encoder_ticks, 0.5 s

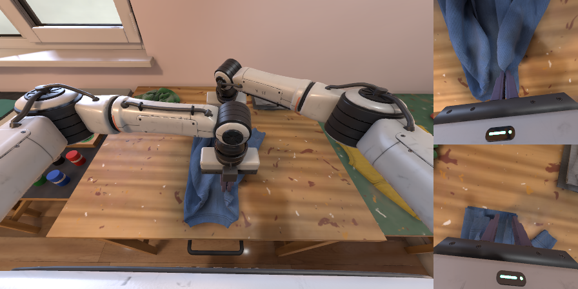R joints 82 4 -90 55 -111 74 53, 641 -24 854, 31 1 -95, 1 -100 0, 36. L joints 82 10 -92 105 82 -89 -85, 350 -25 858, 0 0 -100, 0 -100 0, 4. Torso joints 342. Base. Camera 146 1 1306, 63 1 -77, 1 -100 0
2984,2098,1029,2677,789,2891,2653,36,2986,2162,1003,3239,2982,1037,1082,4,342,0,0,2048

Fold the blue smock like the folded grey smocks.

3026,2106,1048,2703,812,2944,2673,39,2985,2162,1003,3238,2982,1037,1082,6,342,0,0,2048
